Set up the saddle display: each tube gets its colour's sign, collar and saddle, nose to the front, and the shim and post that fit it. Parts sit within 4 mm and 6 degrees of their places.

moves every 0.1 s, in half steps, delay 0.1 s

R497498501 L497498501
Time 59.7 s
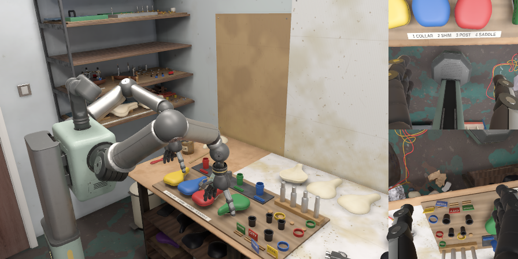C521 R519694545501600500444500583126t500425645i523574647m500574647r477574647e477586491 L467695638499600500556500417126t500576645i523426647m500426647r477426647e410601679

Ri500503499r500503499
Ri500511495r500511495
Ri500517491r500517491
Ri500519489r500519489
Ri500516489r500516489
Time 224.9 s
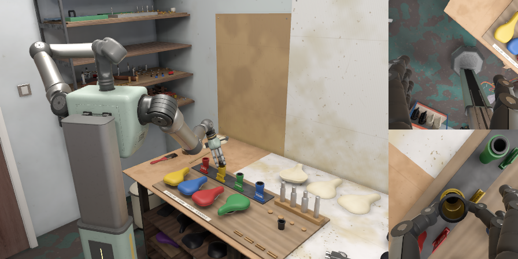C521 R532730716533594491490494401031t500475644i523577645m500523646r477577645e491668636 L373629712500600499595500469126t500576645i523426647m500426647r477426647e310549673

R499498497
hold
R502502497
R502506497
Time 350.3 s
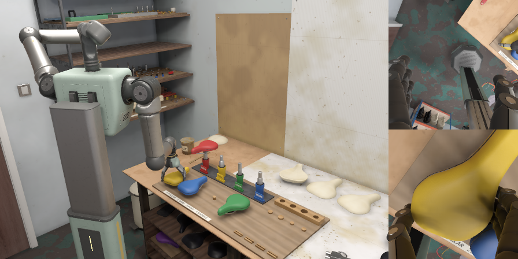C521 R459750699503600499600497498119t500430646i523565646m500566647r477563647e447675612 L354612734500600499595500470126t500576645i523426647m500426647r477426647e291533695

R501452498500498500500
R503442499501486498500
R505446496501472498500
R510448495501466498500
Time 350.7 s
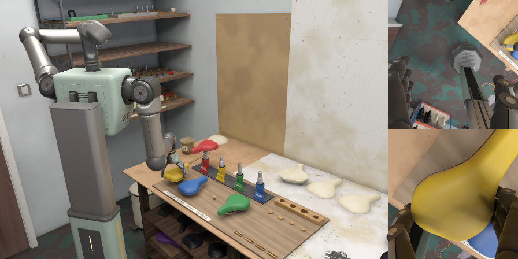C521 R459742700504600499600496502119t500429645i523565646m500566647r477563647e448675610 L354612734500600499595500470126t500576645i523426647m500426647r477426647e291533695

R515450495502464497500
R522454494502464497500
R527458493501464498500
R530460492501464498500
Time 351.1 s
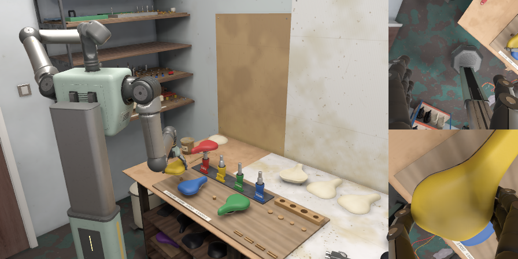C521 R462732699506600502596494529119t500429645i523565646m500566647r477563647e449675608 L354612734500600499595500470126t500576645i523426647m500426647r477426647e291533695

R531462491500464496500
R536464491500464496500
R537466492499464497500
R537468492499464497500
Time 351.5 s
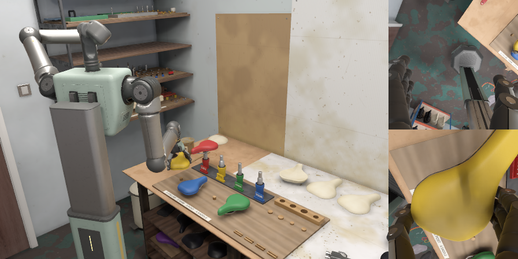C521 R469724697507600504584492554119t500429645i523565646m500566647r477563647e448675607 L354612734500600499595500470126t500576645i523426647m500426647r477426647e291533695

R538472490499464497500
R543472491500464496500
R543472491499464497500
R542474492499464497500
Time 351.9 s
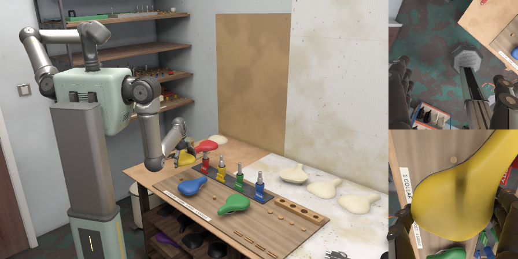C521 R478718696507600505565491575119t500429645i523565646m500566647r477563647e445675609 L354612734500600499595500470126t500576645i523426647m500426647r477426647e291533695

R544476496499464497500
R545478499499464497500e493496535
R545480499499464497500e495496539
R545480503499464497500
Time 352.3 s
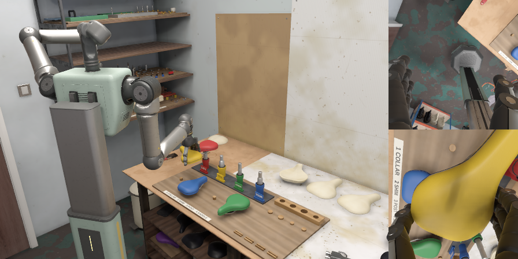C521 R488713695507600507541491591119t500429645i523565646m500566647r477563647e443674615 L354612734500600500595500470126t500576645i523426647m500426647r477426647e291533695

R546480504498464496500t500523504
R545482506497466498500
R546486509498466499500
R546486513498464499500
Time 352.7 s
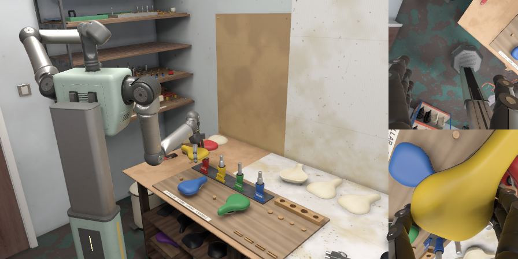C521 R498710697506600507515492599119t500429645i523564646m500566647r477563647e444673623 L354612734500600499595500470126t500576645i523426647m500426647r477426647e291533695

R546488513498464499500
R545490515498464499500
R544490517498464499500
R543492521498464499500
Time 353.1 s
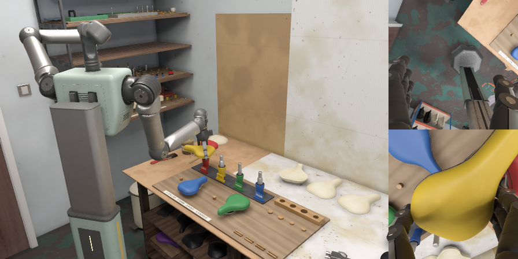C521 R508708700505600507487494599119t500429645i523564646m500566647r477563647e449671632 L354612734500600499595500470126t500576645i523426647m500426647r477426647e291533695

R543494521498464499500
R541494522498464499500
R542494523498464499500
R539496524498464499500
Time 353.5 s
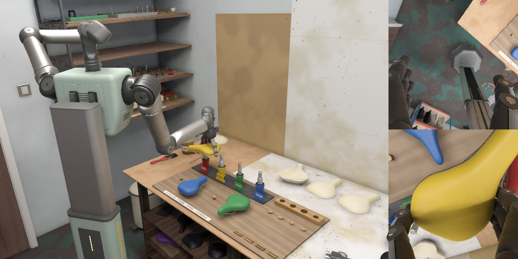C521 R517707706503600506459496591119t500429645i523564646m500566647r477563647e457667640 L354612734500600499595500470126t500576645i523426647m500426647r477426647e290533695

R541498525498464499500
R541498525497464501500
R541498525497464501500
R535498523497464501500
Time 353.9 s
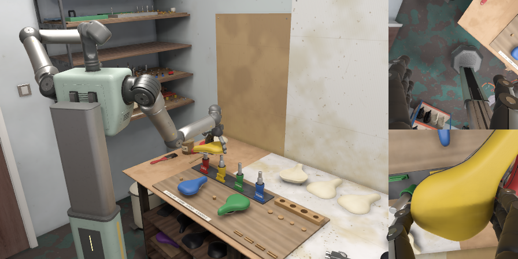C521 R526707712501600505436497576119t500429645i523564646m500566647r477563647e468661646 L354612734500600500595500470126t500576645i523426647m500426647r477426647e290533695

R532500521497464501500
R529500517499466502500
R525500513499464502500
R519502511499464502500
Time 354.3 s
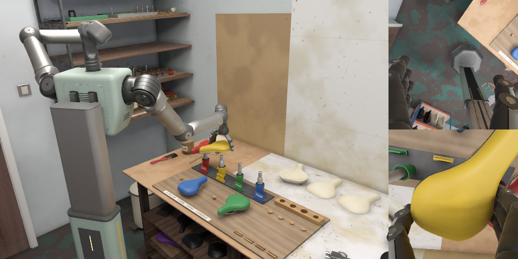C521 R534708717499600503417498556119t500429645i523564646m500566647r477563647e480654650 L354612734500600499595500470126t500576645i523426647m500426647r477426647e290533695

R515504509499464502500
R512504507499464502500
R510506503499466502500
R503502499499480502500
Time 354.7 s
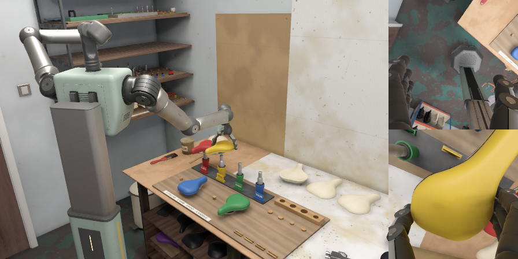C521 R538710719497600501405497530119t500429645i523564646m500566647r477563647e488647652 L354612734500600500595500470126t500576645i523426647m500426647r477426647e290533694

R499496497500494500500t500522505i500484503m500488503
hold
hold
R497496498
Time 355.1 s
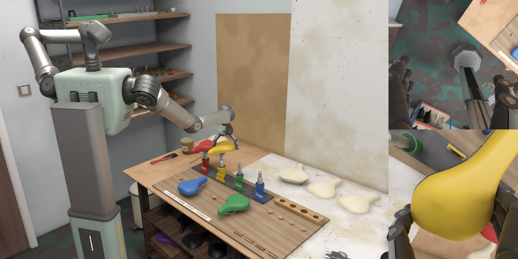C521 R539711719497600500402497522119t500429645i523564647m500565648r477563647e490646652 L354612734500600499595500470126t500576645i523426647m500426647r477426647e290533695

hold
R497496498
R494494499
hold
R497496498
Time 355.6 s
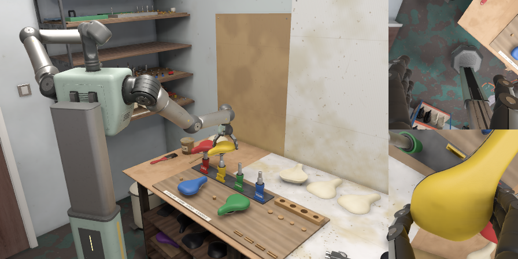C521 R539711720497600500402497522119t500428645i523564647m500565648r477563647e490646652 L354612734500600499595500470126t500576645i523426647m500426647r477426647e290533695

hold
hold
R497498498499500502500
R495502497496500502500
R495504497
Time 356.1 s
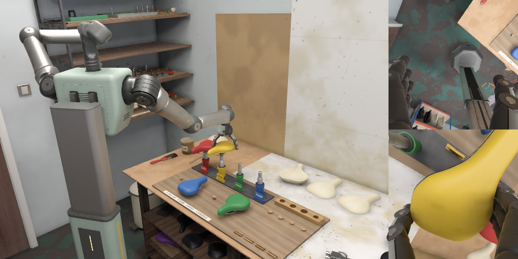C521 R538711720496600500403496522119t500428645i523564647m500565648r477562647e490646652 L354612734500600499595500470126t500576645i523426647m500426647r477426647e290533695

R497504498i500485502m500490502
R498506499
R498506499
R498506496
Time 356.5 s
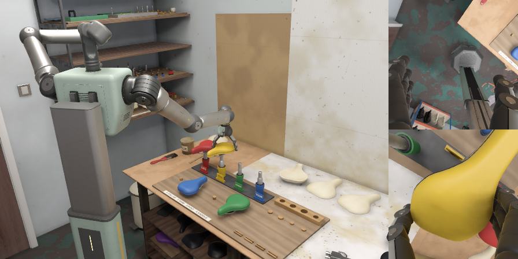C521 R538713720496600498403496522119t500428645i523564647m500565648r477563647e491645652 L354612734500600499595500470126t500576645i523426647m500426647r477426647e290533695

R498506496
R498508496
R498508496
R498506496
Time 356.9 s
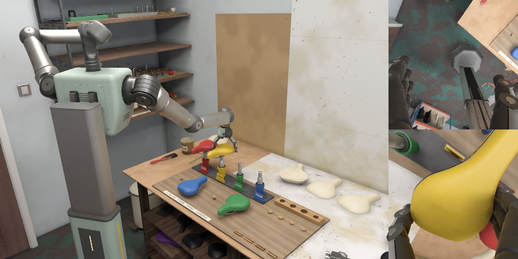C521 R538716720496600498403496522119t500428645i523564647m500565648r477563647e491645652 L354612734500600499595500470126t500576645i523426647m500426647r477426647e290533695

R498506499
R497506498
R497506498
R497506498
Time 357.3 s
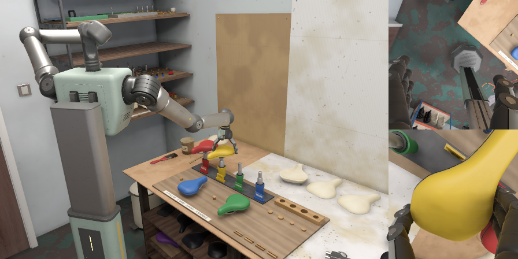C521 R538718720496600498403496522119t500428645i523564647m500565648r477563647e492645652 L354612734500600499595500470126t500576645i523426647m500426647r477426647e290533695

R499506497
R499504497
hold
hold
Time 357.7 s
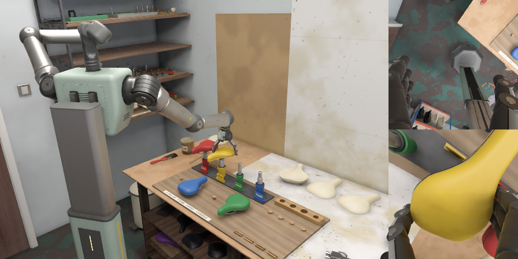C521 R538720720496600498403496522119t500428645i523564647m500565648r477563647e493644652 L354612734500600499595500470126t500576645i523426647m500426647r477426647e290533695

R498498496t500517504i500489502m500492502r500489502
R499498497t500506502i500496501m500497501r500496501
R500496496t500499500i500501500m500501500r500501500
R500496496
Ri500501500m500501500r500501500
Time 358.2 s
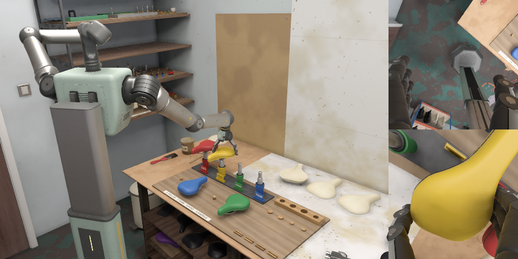C521 R538720720496600498403496522122t500427644i523565647m500566648r477564647e493644652 L354612734500600499595500470126t500576645i523426647m500426647r477426647e290533695

Rt500500501i500501500
R499498497t500498500i500503500m500503500r500503500
R499496497t500494499i500505501m500507499r500508501
R499494497i500509499m500509498r500511499
R497488498t500498499m500506498r500507498
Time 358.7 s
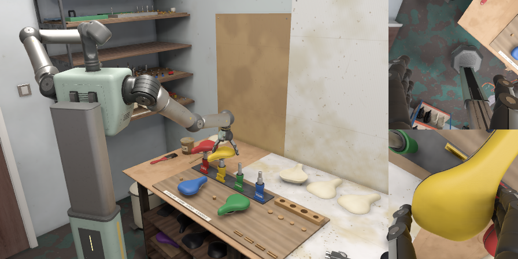C521 R539720720496600498403496522126t500422644i523571647m500573647r477571647e493644652 L354612734500600499595500470126t500576645i523426647m500426647r477426647e290533695

R494472499m500502499
R491456495t500501500
R494442475501500498500
R499438451
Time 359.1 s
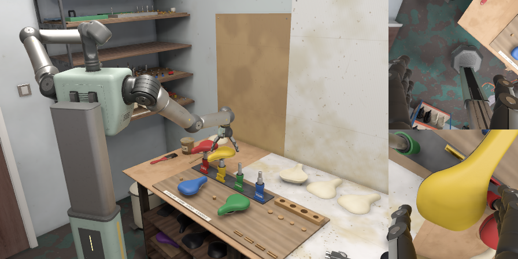C521 R538713719496600499403496522126t500422644i523576646m500576646r477576645e491645652 L354612734500600499595500470126t500576645i523426647m500426647r477426647e290533695

R505454421502500497500
R507474402503500495500
R508490393502500497500e436548478
R506496392501500498500e443544471
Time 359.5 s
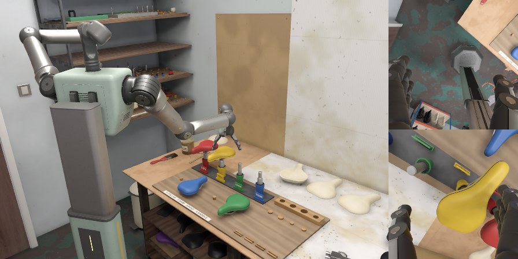C521 R540705702499600502402499522126t500422644i523576646m500576646r477576645e480653651 L354612734500600499595500470126t500576645i523426647m500426647r477426647e290533695

R506498389499500497500e452538467
R509498391500500496500e461534465
R510498394e469526470
R509500396501500498500e475520471
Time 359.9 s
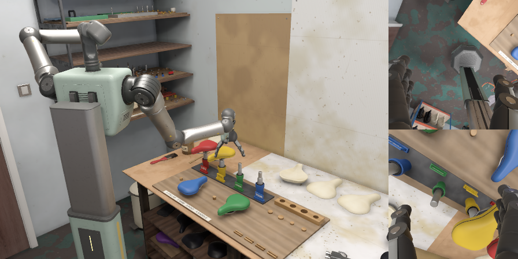C521 R542705678501600503402501522126t500422644i523576646m500576646r477576645e468662644 L354612734500600499595500470126t500576645i523426647m500426647r477426647e291533695

R509500396e481516477
R508500393
R509506396
R509516398
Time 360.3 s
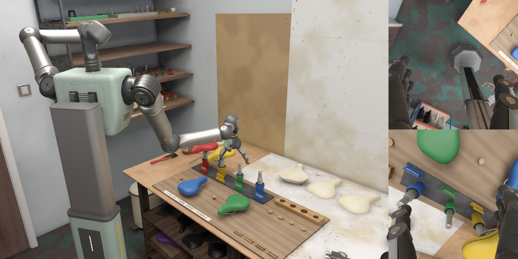C521 R544705655502600504402501522126t500422644i523576646m500576646r477576645e463666640 L354612734500600499595500470126t500576645i523426647m500426647r477426647e291533695

R507534402
R507550414497500501500
R507568430496500502500
R507580446498500503500
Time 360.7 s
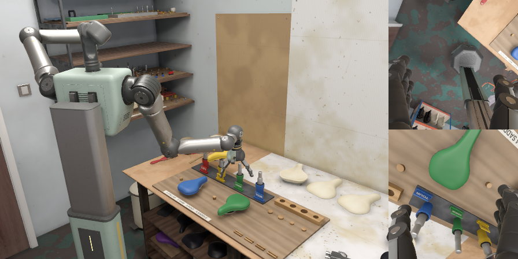C521 R546714635501600503402500522126t500422644i523576646m500576646r477576645e463668633 L354612734500600499595500470126t500576645i523426647m500426647r477426647e291533695

R503582467498500503500
R501576482498500503500
R498562492
R498542496499500502500
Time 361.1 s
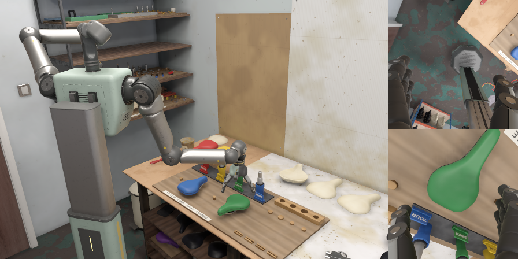C521 R546732629498600501402497522126t500422644i523576646m500576646r477576645e465672617 L354612733500600499595500470126t500576645i523426647m500426647r477426647e291533695

R498522499499500502500
hold
hold
hold
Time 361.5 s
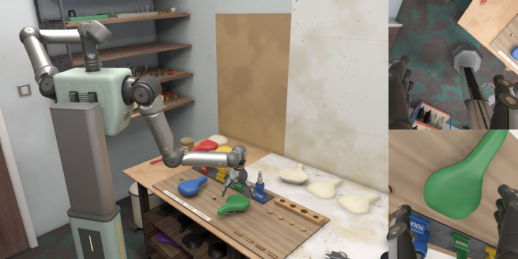C521 R546736628497600500403497522126t500422644i523576646m500576646r477576645e466672611 L354612734500600499595500470126t500576645i523426647m500426647r477426647e291533695

hold
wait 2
R501498498
hold
hold
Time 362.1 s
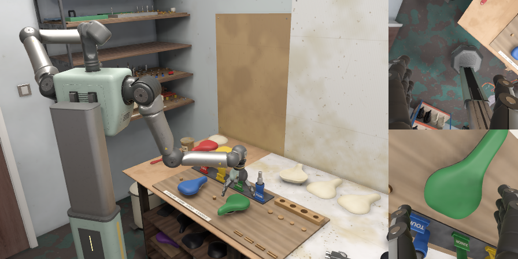C521 R546736628497600500403497522126t500422644i523576646m500576646r477576645e467672612 L354612734500600499595500470126t500576645i523426647m500426647r477426647e291533695

hold
R498518499501500503500
R497538501
R497552501
R497554498
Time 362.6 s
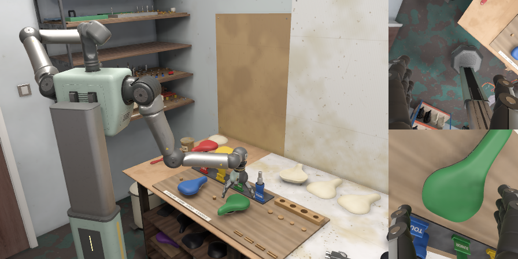C521 R546740629495600501403495522126t500422644i523576646m500576646r477576645e468671609 L354612734500600499595500470126t500576645i523426647m500426647r477426647e291533695

R498540496
R498522496
R498508499
hold
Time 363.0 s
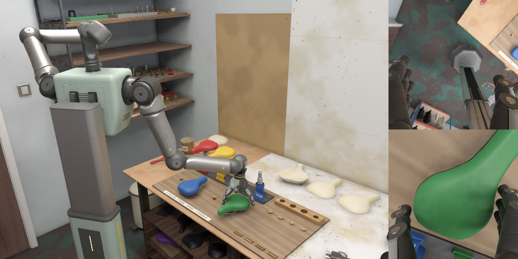C521 R546750628495600500403495522126t500422644i523576646m500576646r477576645e471671602 L354612733500600500595500470126t500576645i523426647m500426647r477426647e291533695

R498498499500498500500
R498498499
Rt500504501i500497501m500498501
Rt500507501i500494501m500494501r500497501
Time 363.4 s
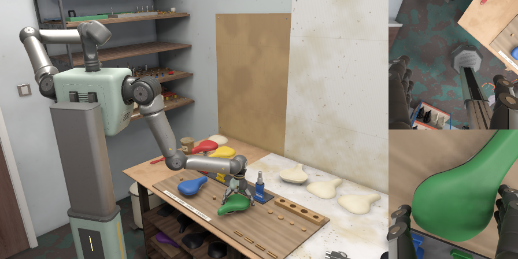C521 R546750629495600500402495522126t500422644i523576646m500576646r477576645e471671602 L354612734500600499595500470126t500576645i523426647m500426647r477426647e291533695

hold
Rt500502500i500495500m500495500r500497501
Rt500504500i500496500m500495500r500495501
Rt500504500i500496500m500495500r500494501
Rt500501500i500501500m500499500r500494500
Rt500499500i500501500m500501500r500495500
Rr500496500
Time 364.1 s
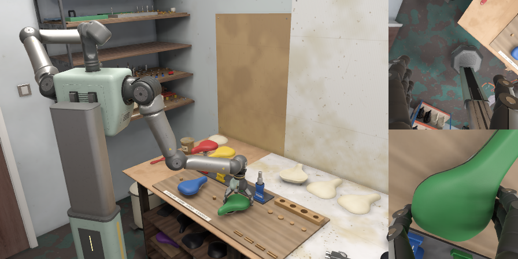C521 R546750629495600500402495521122t500428644i523569647m500568646r477567647e471671602 L354612734500600499595500470126t500576645i523426647m500426647r477426647e291533695

Rt500502501m500498500r500500501
Rt500511503i500495501m500494501r500496501
Rt500520504i500490502m500489502r500491502
Rt500526504i500487503m500486503r500487502
Rm500486503
Rt500525504i500487503m500485503r500486502
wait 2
R498476499
R499450502
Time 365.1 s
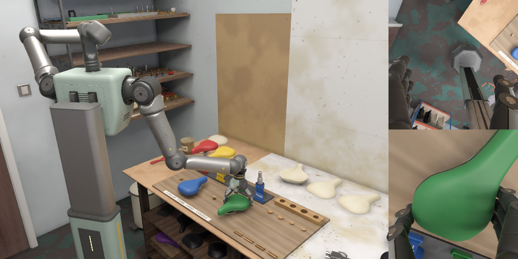C521 R546750629495600500402495521118t500431645i523567647m500567646r477565647e471671602 L354612734500600499595500470126t500576645i523426647m500426647r477426647e291533695

R501426510
R504410521
R510412541
R516422563
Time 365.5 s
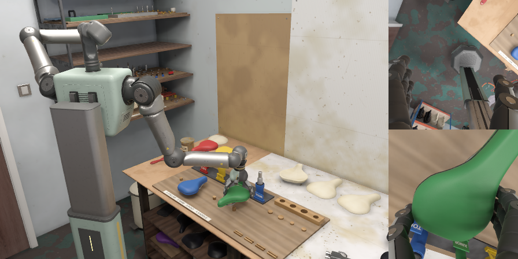C521 R547735631496600501402496521118t500431645i523566647m500567646r477564647e468671613 L354612733500600500595500470126t500576645i523426647m500426647r477426647e291533695

R519432577
R521444582
R525452587
R522458588
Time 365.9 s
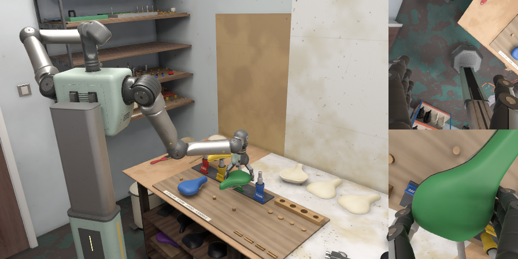C521 R550722645495600500402495521118t500431645i523566647m500567646r477564647e473667627 L354612734500600499595500470126t500576645i523426647m500426647r477426647e291533695

R523458591501500498500
R523458593
R522460592
R522464592
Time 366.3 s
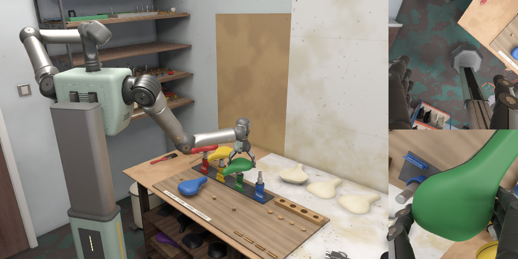C521 R557713668496600500402496521118t500431645i523566647m500567646r477564647e482661634 L354612734500600500595500470126t500576645i523426647m500426647r477426647e291533695

R521474585
R518486571
R512502549
R506514529
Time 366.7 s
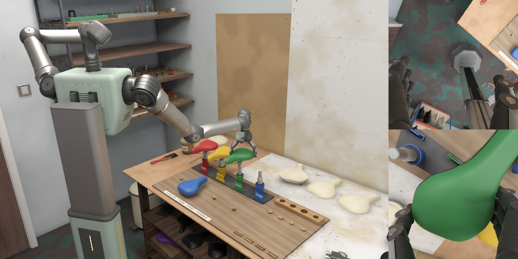C521 R562708687496600500402496521118t500431645i523566647m500567646r477564647e492652639 L354612734500600499595500470126t500576645i523426647m500426647r477426647e290533695

R500510512
hold
hold
hold
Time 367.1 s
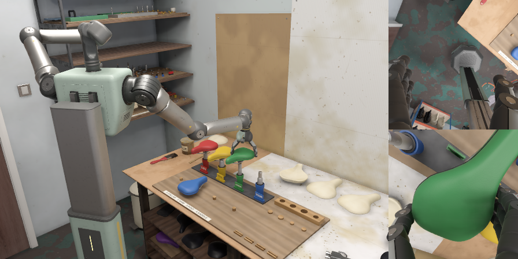C521 R563710691496600500402496521118t500431645i523566647m500567646r477564647e495650639 L354612733500600500595500470126t500576645i523426647m500426647r477426647e290533695

Rt500524503m500485503
hold
R497496498
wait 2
R494498499
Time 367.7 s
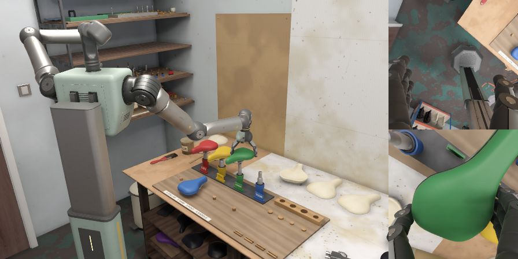C521 R563710691496600501402496521118t500431645i523566647m500566647r477564647e495650639 L354612734500600499595500470126t500576645i523426647m500426647r477426647e290533695

R493502500496500500500
R494504499
R497504498497500501500
R497506498
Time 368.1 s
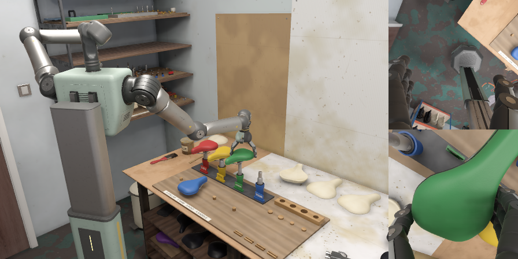C521 R562712691496600498402497521118t500431645i523566647m500566647r477564647e495650639 L354612734500600499595500470126t500576645i523426647m500426647r477426647e290533695

R498506499
R497506498
R497506498
R497508498
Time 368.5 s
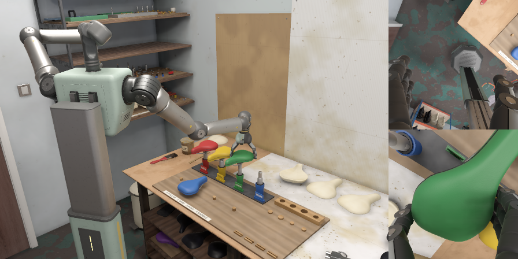C521 R562714691496600498402497521118t500430645i523566647m500566647r477564647e496650639 L354612734500600500595500470126t500576645i523426647m500426647r477426647e290533695

R497508498
R498506499
R499506497
R499506497
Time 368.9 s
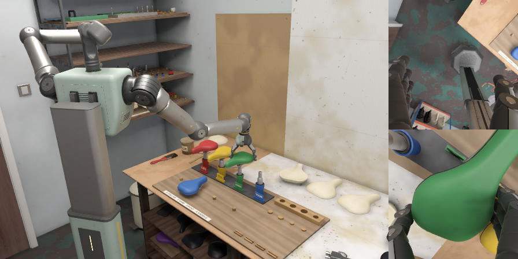C521 R562717691496600498402496521118t500431645i523566647m500566647r477564647e497650638 L354612734500600499595500470126t500576645i523426647m500426647r477426647e290533695

R497506498
R496506500
R497506498
R497504498
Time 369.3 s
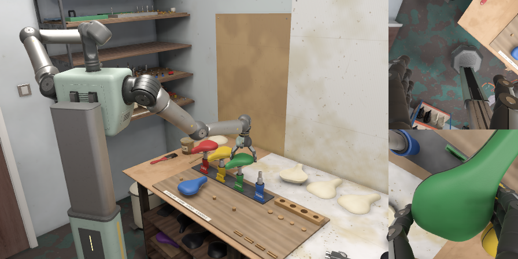C521 R562719691496600498402496521118t500431645i523566647m500566647r477564647e497649638 L354612734500600500595500470126t500576645i523426647m500426647r477426647e290533695

hold
hold
hold
Re493504503
R498496499e485508505
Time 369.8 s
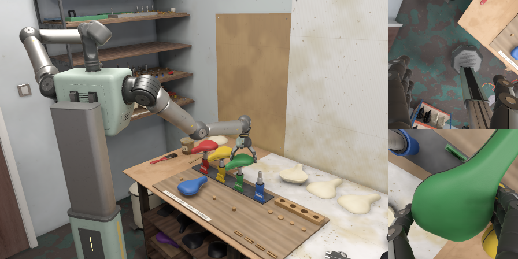C521 R562720691496600498402496521118t500431645i523566647m500566647r477564647e497649637 L354612734500600500595500470126t500576645i523426647m500426647r477426647e290533695

Re483510506
L497500498
Ri500489502e488506504
hold
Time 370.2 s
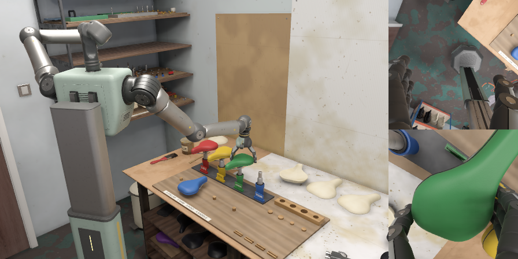C521 R562720691496600498402496521118t500431645i523566647m500566647r477564647e494652638 L354612734500600499595500470126t500576645i523426647m500426647r477426647e290533695

R497498498t500519504i500491502m500488503r500489502e490504505
Rt500507502i500497501m500496501r500496501
R496496500t500499500i500501500m500501500r500501500
hold
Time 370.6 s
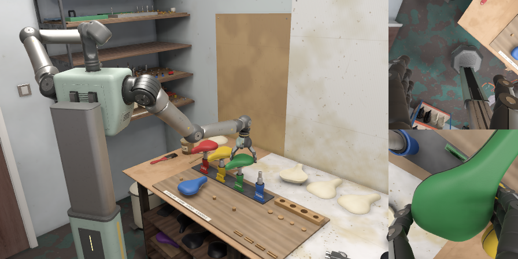C521 R562720691496600498402496521119t500429645i523567647m500567647r477564647e492653639 L354612734500600499595500470126t500576645i523426647m500426647r477426647e290533695

Ri500501500m500501500r500501500
Rt500500501i500501500m500501500r500501500
Rt500498500i500503500m500503500r500503500
Rt500495500i500506499m500506500r500507500
Rt500494499i500508498m500507499r500509499
